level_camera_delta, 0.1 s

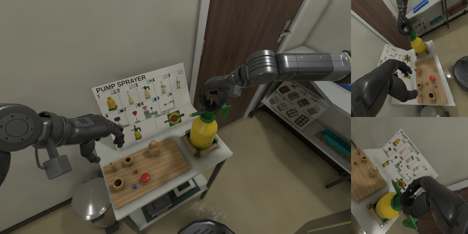R 146 446 442, 0 100 0, -78 0 62, 37, tips 14 20 124, 24 73 125, 5 72 125, -10 41 57, -21 40 52. L -166 401 219, 1 100 0, -65 0 -76, 49, tips 15 -15 124, 24 -79 125, 6 -79 126, -10 -40 66, -22 -39 60. Base. Camera 703, 3 76 64, 100 -3 0

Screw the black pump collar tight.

R500500500500550500485t504529492i498484496m500485495r499501499l500501499 L500500500t500500500i500500500m500500499r500500499l500500500 B500500500
